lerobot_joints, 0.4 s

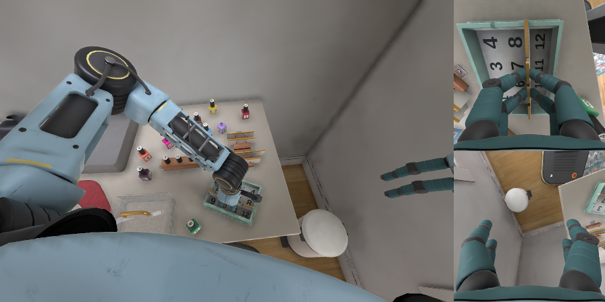R joints 135 94 -116 134 -80 106 131, 321 -365 295, 0 0 -100, 0 100 0, 112, tips 19 -66 131, 19 66 131, -19 66 131, -19 -66 131. L joints 90 18 -126 120 70 -58 97, 291 26 43, 0 0 -100, -98 18 0, 0, tips 19 4 130, 19 -9 130, -19 -8 130, -19 6 130. Torso joints 773. Base. Camera 119 -13 640, 51 14 -85, 23 -97 -2
{"right_j1.pos": 134.9, "right_j2.pos": 94.5, "right_j3.pos": -116.4, "right_j4.pos": 133.7, "right_j5.pos": -80.2, "right_j6.pos": 106.1, "right_j7.pos": 131.1, "right_grip.pos": 100, "right_thumb_x.pos": 18.6, "right_thumb_y.pos": -65.9, "right_thumb_z.pos": 131.1, "right_index_x.pos": 18.6, "right_index_y.pos": 65.8, "right_index_z.pos": 131.2, "right_middle_x.pos": -18.6, "right_middle_y.pos": 65.8, "right_middle_z.pos": 131.2, "right_ring_x.pos": -18.6, "right_ring_y.pos": -65.8, "right_ring_z.pos": 131.2, "left_j1.pos": 90.3, "left_j2.pos": 18.3, "left_j3.pos": -126.2, "left_j4.pos": 119.7, "left_j5.pos": 69.9, "left_j6.pos": -57.8, "left_j7.pos": 96.7, "left_grip.pos": 0, "left_thumb_x.pos": 18.6, "left_thumb_y.pos": 4.4, "left_thumb_z.pos": 130.0, "left_index_x.pos": 18.6, "left_index_y.pos": -8.6, "left_index_z.pos": 130.4, "left_middle_x.pos": -18.6, "left_middle_y.pos": -7.5, "left_middle_z.pos": 130.4, "left_ring_x.pos": -18.6, "left_ring_y.pos": 5.6, "left_ring_z.pos": 129.9, "t1.pos": 772.7, "forward.pos": 0.0, "left.pos": 0.0, "turn_left.pos": 0.0}

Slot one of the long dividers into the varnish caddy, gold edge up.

{"right_j1.pos": 134.9, "right_j2.pos": 94.5, "right_j3.pos": -116.4, "right_j4.pos": 133.7, "right_j5.pos": -80.1, "right_j6.pos": 106.1, "right_j7.pos": 131.1, "right_grip.pos": 100, "right_thumb_x.pos": 18.6, "right_thumb_y.pos": -65.8, "right_thumb_z.pos": 131.2, "right_index_x.pos": 18.6, "right_index_y.pos": 65.7, "right_index_z.pos": 131.2, "right_middle_x.pos": -18.6, "right_middle_y.pos": 65.7, "right_middle_z.pos": 131.2, "right_ring_x.pos": -18.6, "right_ring_y.pos": -65.7, "right_ring_z.pos": 131.2, "left_j1.pos": 90.1, "left_j2.pos": 18.2, "left_j3.pos": -126.1, "left_j4.pos": 119.6, "left_j5.pos": 70.2, "left_j6.pos": -57.7, "left_j7.pos": 96.5, "left_grip.pos": 4, "left_thumb_x.pos": 18.6, "left_thumb_y.pos": 9.5, "left_thumb_z.pos": 130.2, "left_index_x.pos": 18.6, "left_index_y.pos": -13.2, "left_index_z.pos": 130.7, "left_middle_x.pos": -18.6, "left_middle_y.pos": -12.1, "left_middle_z.pos": 130.6, "left_ring_x.pos": -18.6, "left_ring_y.pos": 10.7, "left_ring_z.pos": 130.2, "t1.pos": 772.7, "forward.pos": -0.1, "left.pos": -0.1, "turn_left.pos": 0.0}
